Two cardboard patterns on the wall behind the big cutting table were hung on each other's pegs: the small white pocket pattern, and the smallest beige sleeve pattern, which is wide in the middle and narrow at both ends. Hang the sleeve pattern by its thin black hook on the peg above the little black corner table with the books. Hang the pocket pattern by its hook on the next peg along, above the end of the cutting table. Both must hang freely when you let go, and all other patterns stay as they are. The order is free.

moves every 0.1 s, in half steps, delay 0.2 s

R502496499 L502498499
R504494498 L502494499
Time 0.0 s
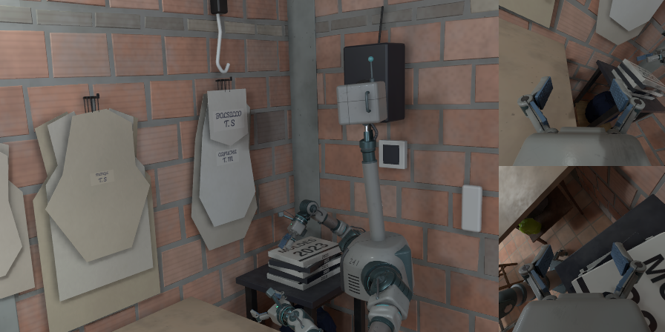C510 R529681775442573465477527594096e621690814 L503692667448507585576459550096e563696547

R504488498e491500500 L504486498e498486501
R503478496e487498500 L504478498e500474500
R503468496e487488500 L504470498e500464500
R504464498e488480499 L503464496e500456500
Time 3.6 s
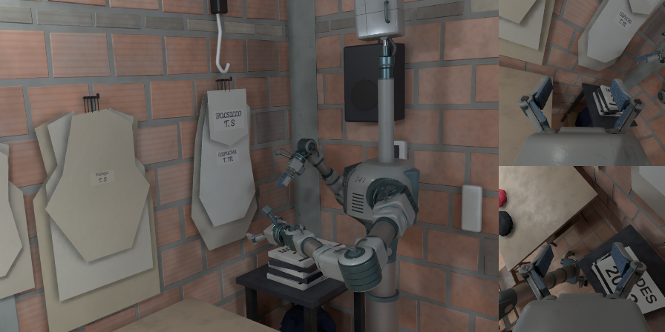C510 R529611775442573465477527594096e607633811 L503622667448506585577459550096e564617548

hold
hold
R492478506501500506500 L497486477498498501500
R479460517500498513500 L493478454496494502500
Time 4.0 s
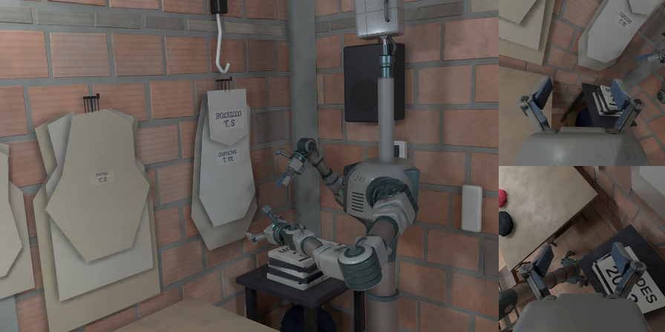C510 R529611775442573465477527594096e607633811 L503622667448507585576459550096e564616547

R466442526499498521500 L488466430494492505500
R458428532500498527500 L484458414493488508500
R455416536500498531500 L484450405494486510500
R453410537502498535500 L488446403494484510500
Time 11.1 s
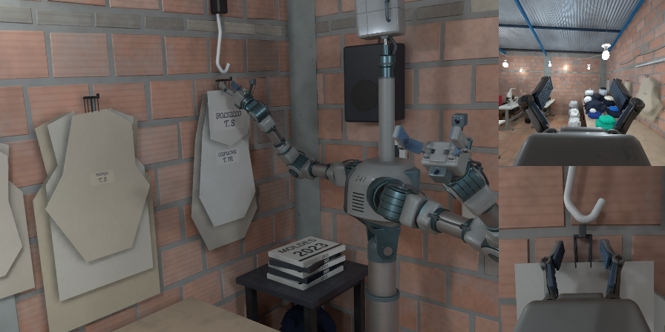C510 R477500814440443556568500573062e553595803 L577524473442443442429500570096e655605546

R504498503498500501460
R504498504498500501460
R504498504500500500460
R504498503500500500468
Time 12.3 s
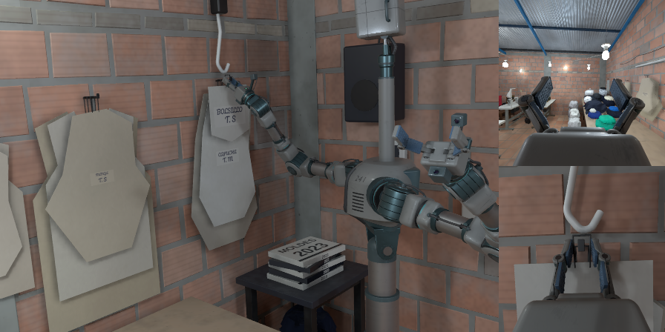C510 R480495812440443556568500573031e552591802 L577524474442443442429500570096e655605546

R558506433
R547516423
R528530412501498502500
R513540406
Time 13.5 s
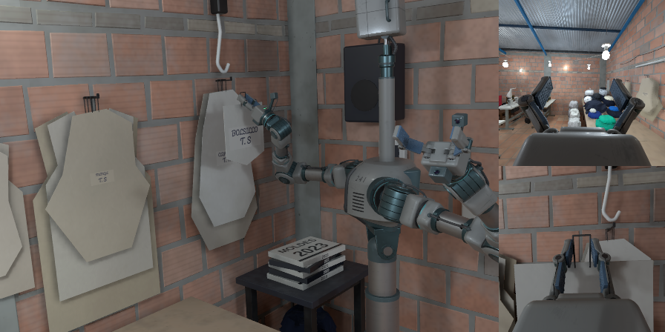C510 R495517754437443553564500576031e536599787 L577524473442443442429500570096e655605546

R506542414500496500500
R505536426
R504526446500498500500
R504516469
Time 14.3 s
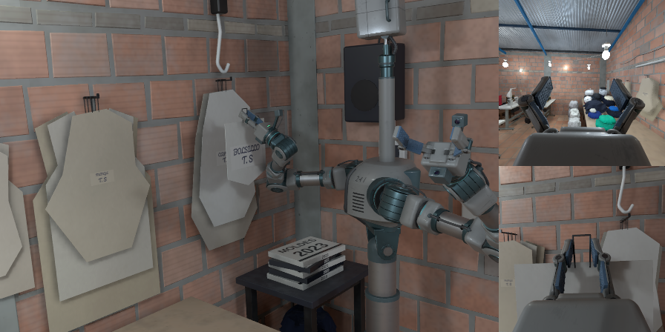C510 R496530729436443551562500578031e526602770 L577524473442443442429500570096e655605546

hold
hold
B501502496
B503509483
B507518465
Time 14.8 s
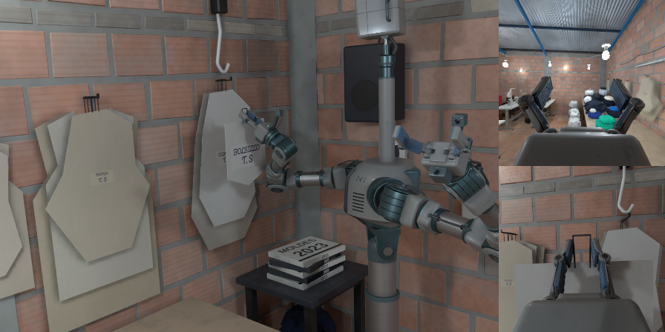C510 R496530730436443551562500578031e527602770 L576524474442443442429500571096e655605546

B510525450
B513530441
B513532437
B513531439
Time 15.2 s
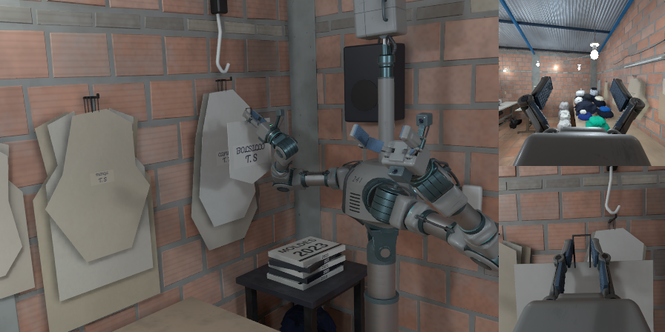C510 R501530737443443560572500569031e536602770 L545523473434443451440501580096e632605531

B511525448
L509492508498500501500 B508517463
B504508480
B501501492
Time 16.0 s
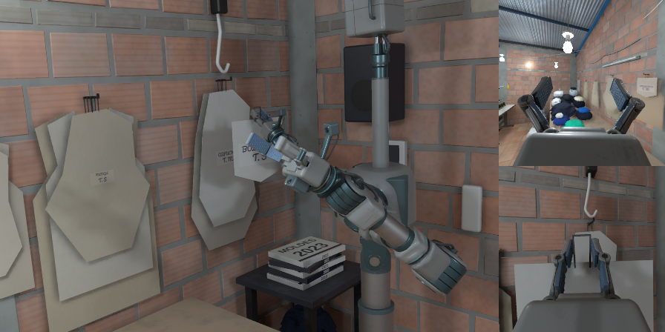C510 R510530745456443570584501554031e552603773 L503523477427442464456501590096e600605518

B501506460
B502506453
B502506447
B502506440
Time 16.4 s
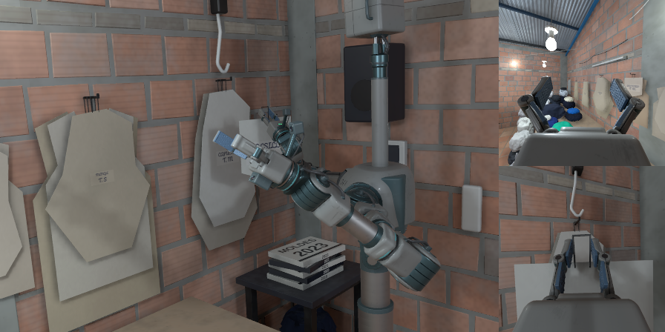C510 R519530752464443574590500544031e563602774 L480524486422443473467501594096e582605517

B503505434
B503505430
B503506425
B503507423
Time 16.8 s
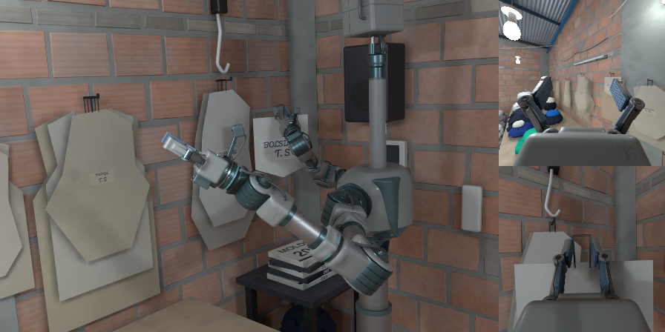C510 R537529763479443579597500525031e586603777 L447524510419443489486500599096e553605522

B504508420
B504508420
B504508417
B503508418
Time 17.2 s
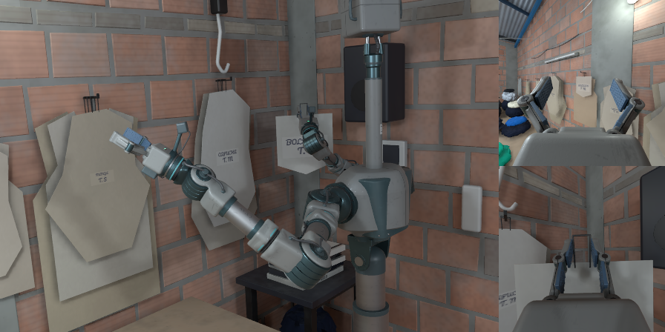C510 R563530773499443582600500501031e613602775 L415524550419443509510501599096e520605534

B503508419
B503507420
B503507423
B503507428
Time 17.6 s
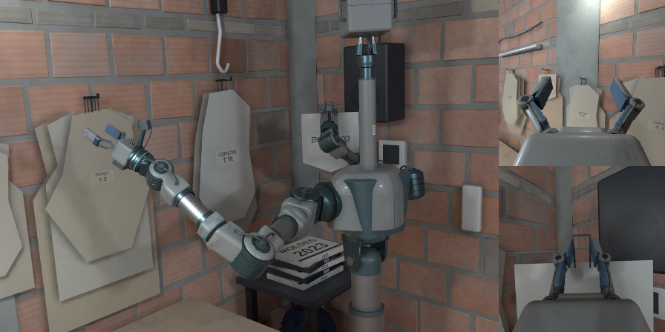C510 R590529776519443580597500476031e640602765 L391524596423443528534500594096e491605555

B503507432
B503506435
B503505441
B502505448
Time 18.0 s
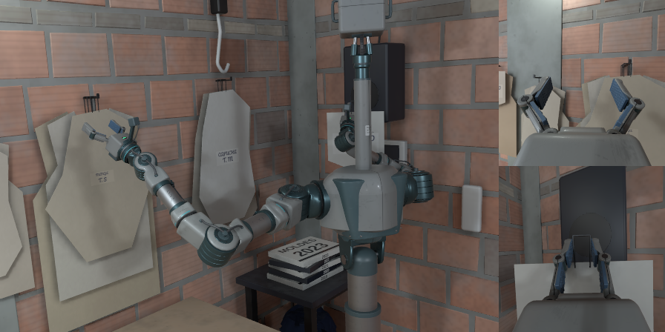C510 R614530773536443574590500457031e660602752 L382524639431443544553500585096e470605578

B501505455
B501504461
B502503469
B501502477
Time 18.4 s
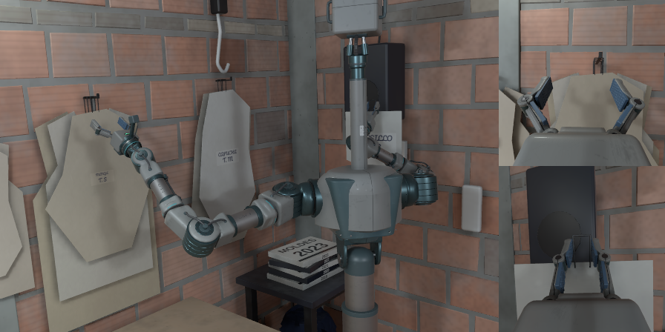C510 R630530768546443568583500444031e672602741 L380524669438443553565500576096e459605596

B500501485
B500500493
hold
hold
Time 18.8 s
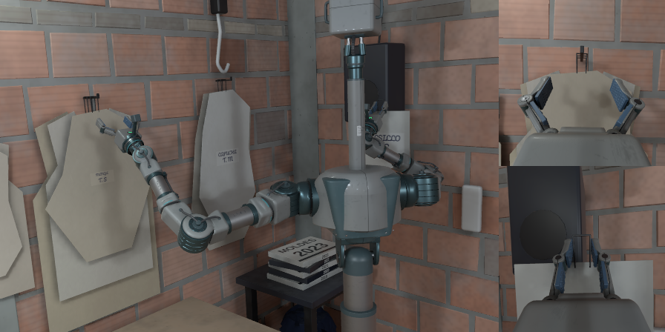C510 R635530766549443566580500440031e676602737 L381524679440443556569500573096e456605603

hold
hold
L489488510500500500466
L475476523
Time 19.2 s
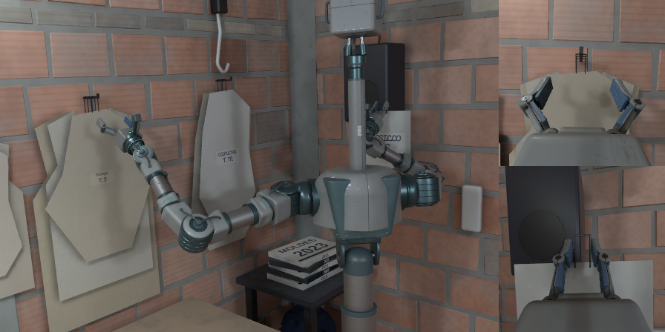C510 R635530766549443566580500440031e676602737 L381524679441443556569500573096e456605602

L463466535
L457462540
L460464537
L467468529
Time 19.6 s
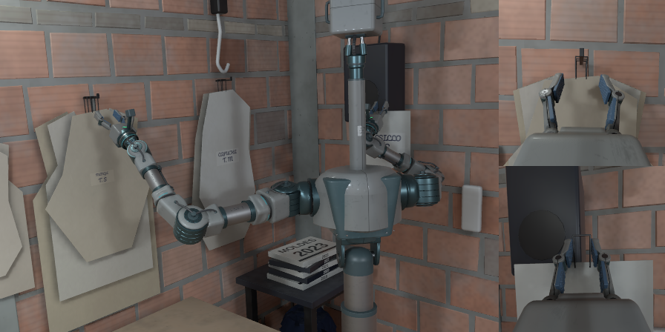C510 R635530766549443566580500440031e676602737 L374519685441443557569501573062e452600608

L475470523
L480472518
L484474514
L488478512
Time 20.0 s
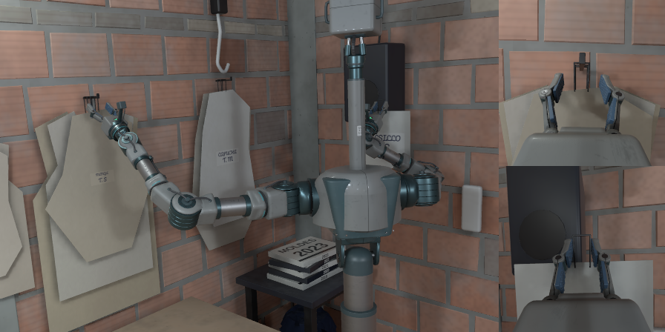C510 R635530766549443566580500440031e676602737 L366512693441443557569501573062e447590618

L494486505502500499500
L500492500
hold
hold
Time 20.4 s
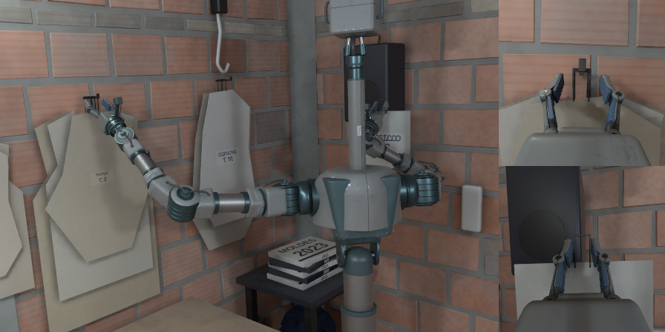C510 R635530767549443566580500440031e676602737 L364510695440443556569500573062e446587621

hold
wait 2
L505496497
hold
hold
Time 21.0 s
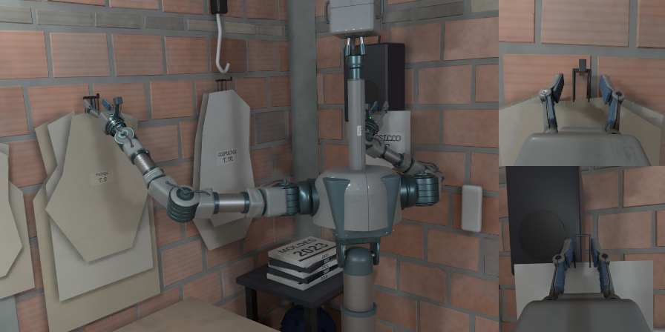C510 R635530766549443566580500440031e676602737 L364510695440443556569500573062e446587621

hold
L503496496500500500460
L504496498500500500460
L505496497501500502460
L505496496501500502460
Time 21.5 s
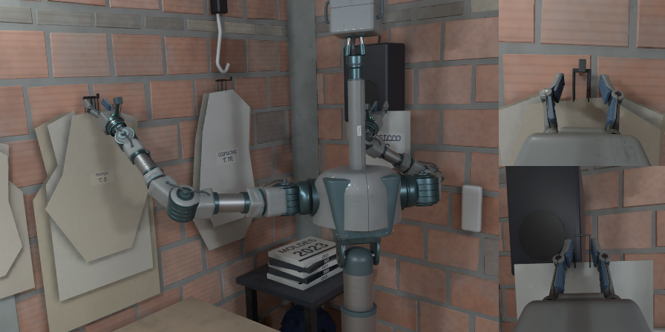C510 R635530766549443566580500440031e676602737 L364510695440443556569500573048e446587621

L503496496500500500468
hold
L505486496
L505470496
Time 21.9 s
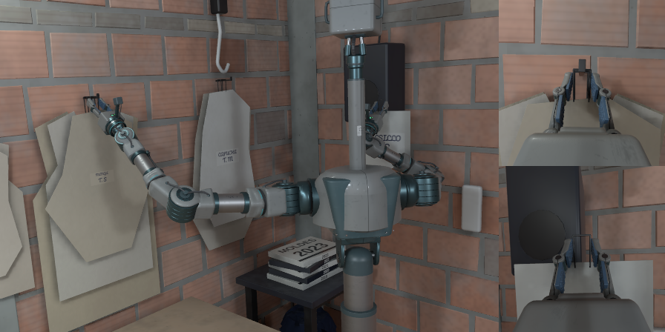C510 R635530766549443566580500440031e676602737 L364510695440443556569500573031e446587622

L515462489
L531468472
L550478455
L563488442
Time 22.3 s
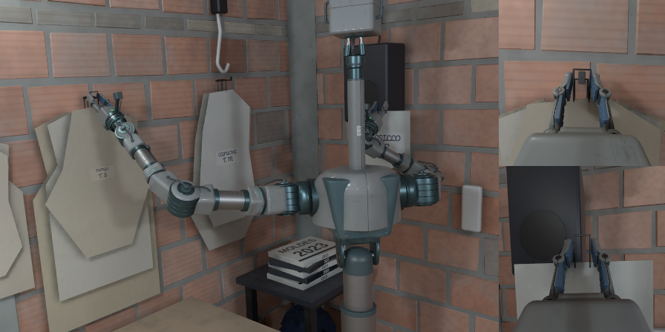C510 R635530767549443566580500440031e676602737 L366505693440443556568500573031e447582619

L574492446
L584492463e523528454
L589492501499502503500
L587492543
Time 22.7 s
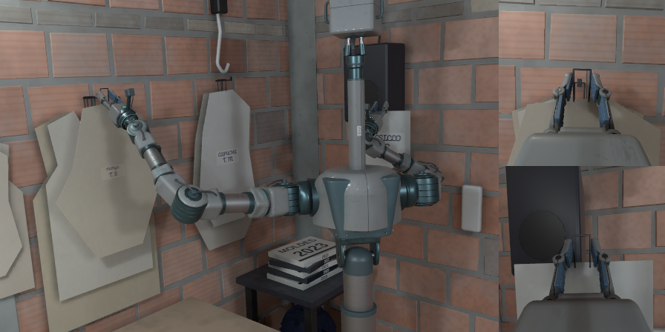C510 R635529766549443566580500440031e676602737 L379504683440443556568499573031e452585608

L584488571
L583488583e466518560
L579488580e467510566
L581488579e469500572
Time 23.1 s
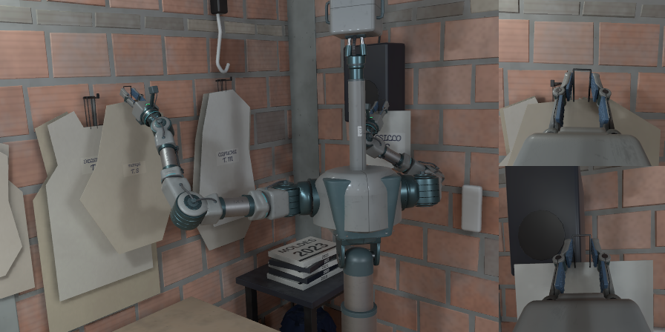C510 R635530766549443566580500440031e676603737 L399502695440443557569500573031e450590612

L579486575e472498573
L579488575
L581488579
L581488579
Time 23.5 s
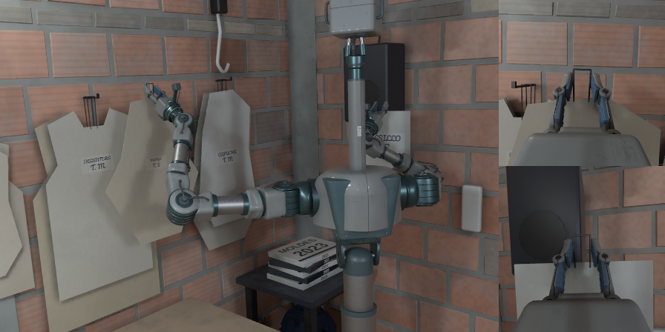C510 R635529766549443566580500440031e676602737 L416500713441443557569500572031e443590628

L581488579
L580488577
L579488575
L580488577
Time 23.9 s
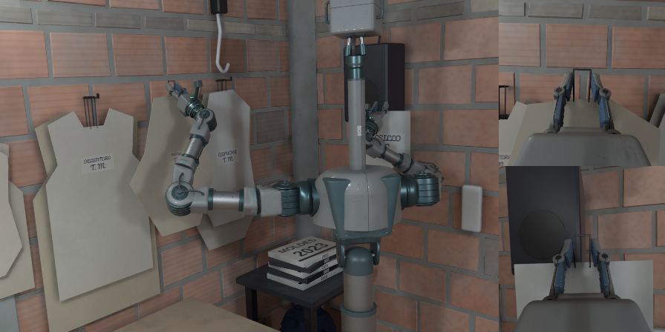C510 R635530767549443566580500440031e676602737 L430499729441443557569501572031e441589646

L580488577e524490617
L580488577
L582488576
L579488575
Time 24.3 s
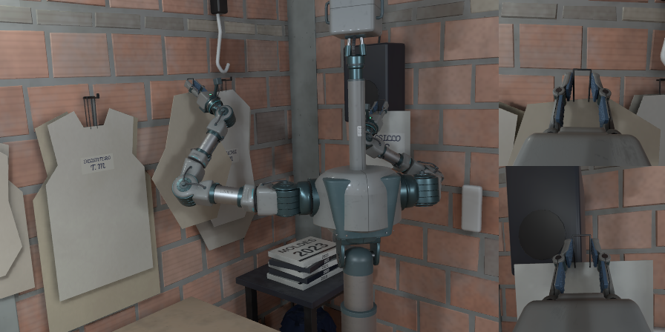C510 R635530767549443566580500440031e676602737 L449497749441443557569500573031e445587679

L579490575
L580490577500500500500
L580490577
L578490578
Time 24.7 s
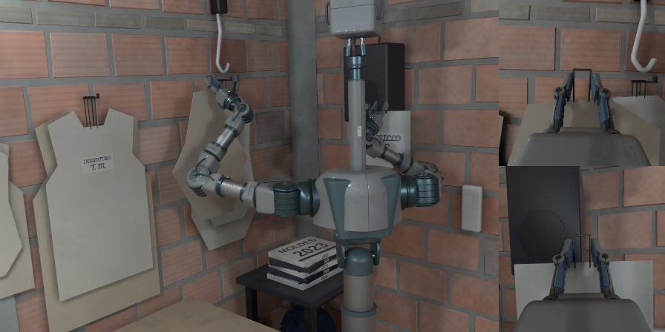C510 R635530766549443566580500440031e675602737 L466495766441443556569500573031e456584699

L577492579
L573494581
L569496581
L561496573
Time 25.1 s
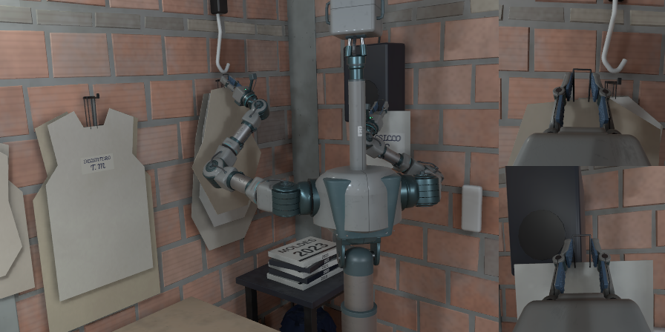C510 R635530766549443566580500440031e675602737 L482494785440442556569500573031e471580715

L548496559
L534498539
L518498520
L506496504
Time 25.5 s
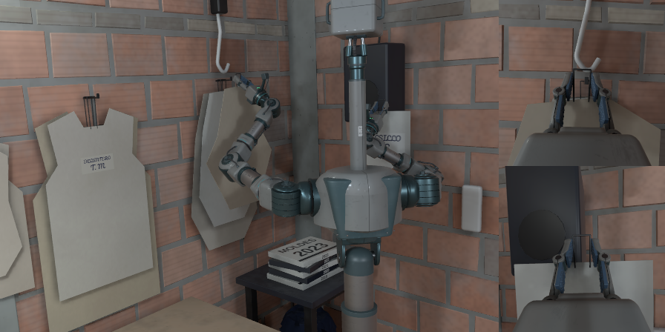C510 R635530767549443566580500440031e675602737 L493494799441442556569500573031e483578723

hold
hold
hold
hold
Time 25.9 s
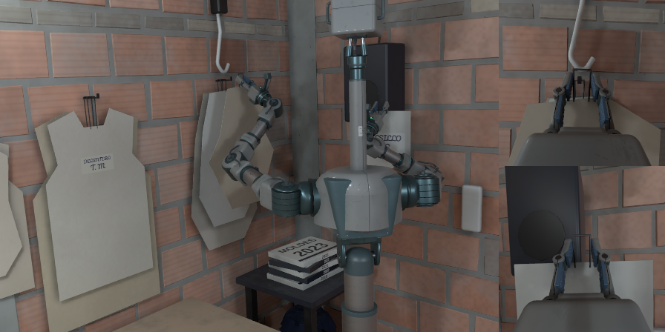C510 R635530766549443566580500440031e675602737 L494494800441443557569500573031e484577724

hold
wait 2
L499496494
hold
hold
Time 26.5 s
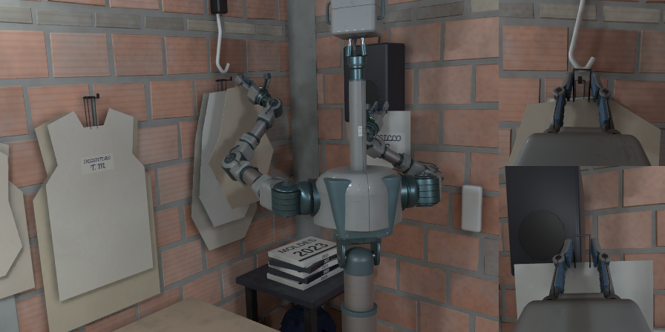C510 R635530766549443566580500440031e675602737 L493494800441443557569500573031e484577724

L500496496
hold
L499496498
L488494508
L475490518
L466490527
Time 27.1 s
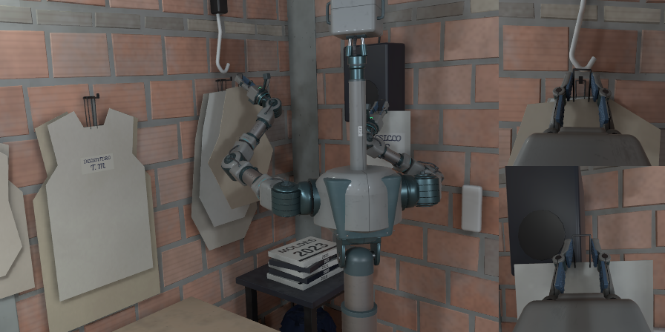C510 R635530766549443566580500440031e675602737 L492494800441443556569500573031e484577724

L463492530
L465494530
L466496527
L468500526
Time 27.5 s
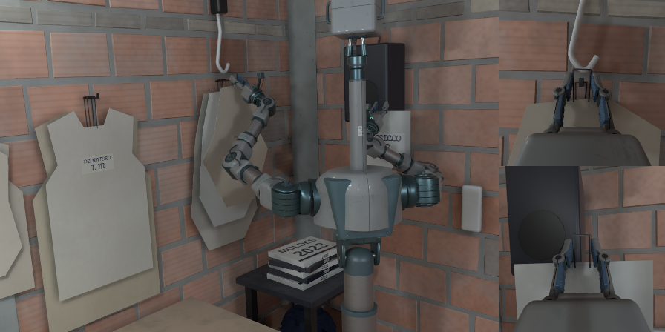C510 R635530767549443566580500440031e675602737 L485493807441442556569500573031e485576724

L473504523
L485512511
L496520502
L500522496
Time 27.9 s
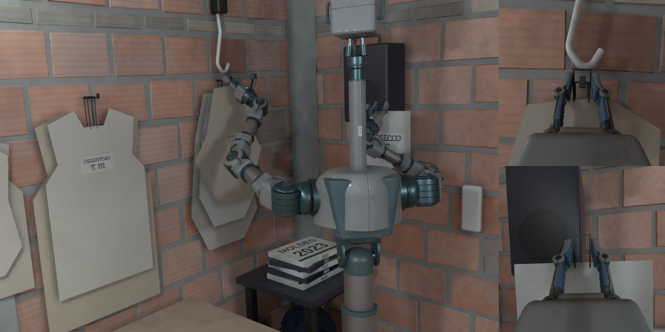C510 R635530766549443566580500440031e675602737 L478494814441442556569500573031e486576724

L502518495
L502508495
hold
L503498496
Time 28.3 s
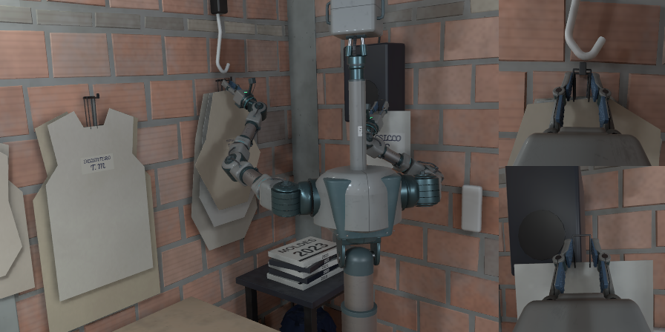C510 R635530766549443566580500440031e675602737 L478499814441443557569500572031e484579724

hold
hold
L503498496500500500539
hold
hold
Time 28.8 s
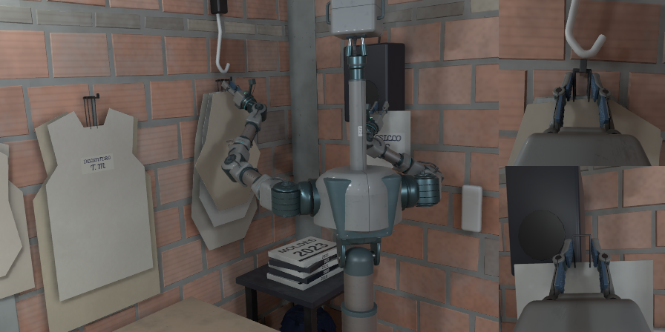C510 R635530766549443566580500440031e675602737 L478499814441442556569500573034e484579724

hold
hold
hold
L507502488
